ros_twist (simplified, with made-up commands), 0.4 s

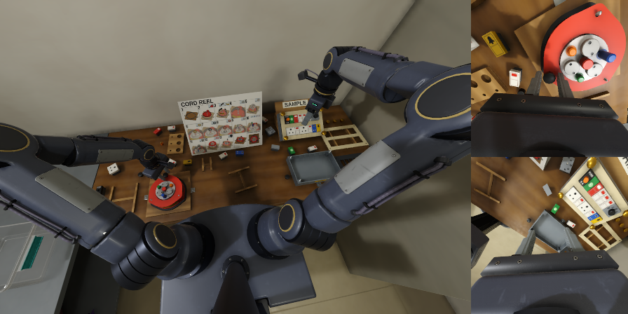R 442 -378 1116, 0 0 -100, 71 -71 0, 58. L 399 280 876, 0 0 -100, -87 49 0, 31. Base. Camera 38 -11 1588, 49 -8 -87, -16 -99 0

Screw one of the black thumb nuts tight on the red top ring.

right_twist: {linear: {x: 0.000, y: 0.000, z: 0.000}, angular: {x: 0.00, y: 0.00, z: 0.00}}
right_gripper: {position: 0.058}
left_twist: {linear: {x: -0.001, y: 0.000, z: 0.003}, angular: {x: 0.00, y: 0.00, z: 1.98}}
left_gripper: {position: 0.031}
cmd_vel: {linear: {x: 0.000, y: 0.000}, angular: {z: 0.000}}
